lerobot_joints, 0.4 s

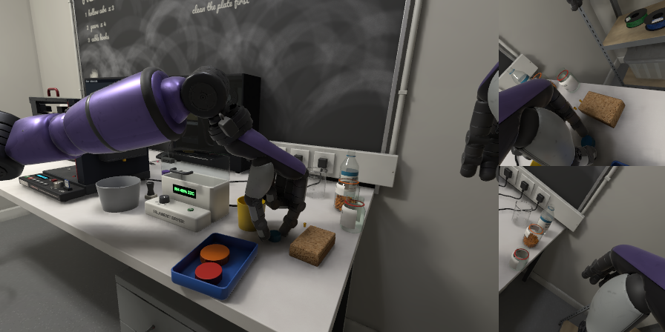R joints 42 29 -11 110 29 -103 19, 806 -434 943, 0 0 -100, 100 0 0, 168, tips 26 -18 216, 37 182 218, 7 183 219, -22 184 213, -49 181 180. L joints 54 12 -60 95 32 -76 29, 760 -80 769, 0 0 -100, -81 59 0, 8, tips 27 -58 218, 27 -108 219, 11 -76 121, -17 -71 108, -37 -70 98. Torso joints 416. Camera 270 -289 1045, 84 48 -24, 51 -86 4
{"right_j1.pos": 41.7, "right_j2.pos": 29.2, "right_j3.pos": -10.7, "right_j4.pos": 110.1, "right_j5.pos": 29.4, "right_j6.pos": -102.7, "right_j7.pos": 19.0, "right_grip.pos": 100, "right_thumb_x.pos": 26.2, "right_thumb_y.pos": -18.5, "right_thumb_z.pos": 216.2, "right_index_x.pos": 36.9, "right_index_y.pos": 182.3, "right_index_z.pos": 218.3, "right_middle_x.pos": 6.9, "right_middle_y.pos": 183.1, "right_middle_z.pos": 219.3, "right_ring_x.pos": -21.9, "right_ring_y.pos": 183.8, "right_ring_z.pos": 212.8, "right_little_x.pos": -49.1, "right_little_y.pos": 180.7, "right_little_z.pos": 180.0, "left_j1.pos": 54.0, "left_j2.pos": 11.5, "left_j3.pos": -60.0, "left_j4.pos": 94.5, "left_j5.pos": 32.3, "left_j6.pos": -75.8, "left_j7.pos": 28.6, "left_grip.pos": 5, "left_thumb_x.pos": 26.6, "left_thumb_y.pos": -57.6, "left_thumb_z.pos": 217.5, "left_index_x.pos": 27.3, "left_index_y.pos": -107.8, "left_index_z.pos": 219.0, "left_middle_x.pos": 11.5, "left_middle_y.pos": -76.4, "left_middle_z.pos": 121.3, "left_ring_x.pos": -17.0, "left_ring_y.pos": -70.8, "left_ring_z.pos": 108.1, "left_little_x.pos": -36.7, "left_little_y.pos": -69.8, "left_little_z.pos": 97.6, "t1.pos": 416.2}

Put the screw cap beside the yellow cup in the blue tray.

{"right_j1.pos": 41.6, "right_j2.pos": 29.2, "right_j3.pos": -10.7, "right_j4.pos": 110.1, "right_j5.pos": 29.4, "right_j6.pos": -102.7, "right_j7.pos": 19.0, "right_grip.pos": 100, "right_thumb_x.pos": 26.1, "right_thumb_y.pos": -18.5, "right_thumb_z.pos": 216.2, "right_index_x.pos": 36.9, "right_index_y.pos": 182.3, "right_index_z.pos": 218.3, "right_middle_x.pos": 6.9, "right_middle_y.pos": 183.1, "right_middle_z.pos": 219.3, "right_ring_x.pos": -22.0, "right_ring_y.pos": 183.8, "right_ring_z.pos": 212.8, "right_little_x.pos": -49.1, "right_little_y.pos": 180.7, "right_little_z.pos": 180.1, "left_j1.pos": 54.7, "left_j2.pos": 10.2, "left_j3.pos": -59.5, "left_j4.pos": 101.3, "left_j5.pos": 26.2, "left_j6.pos": -87.0, "left_j7.pos": 41.5, "left_grip.pos": 0, "left_thumb_x.pos": 27.7, "left_thumb_y.pos": -69.1, "left_thumb_z.pos": 214.5, "left_index_x.pos": 28.4, "left_index_y.pos": -97.0, "left_index_z.pos": 216.0, "left_middle_x.pos": 11.6, "left_middle_y.pos": -76.3, "left_middle_z.pos": 112.9, "left_ring_x.pos": -18.0, "left_ring_y.pos": -72.4, "left_ring_z.pos": 100.0, "left_little_x.pos": -36.8, "left_little_y.pos": -71.6, "left_little_z.pos": 91.0, "t1.pos": 416.5}
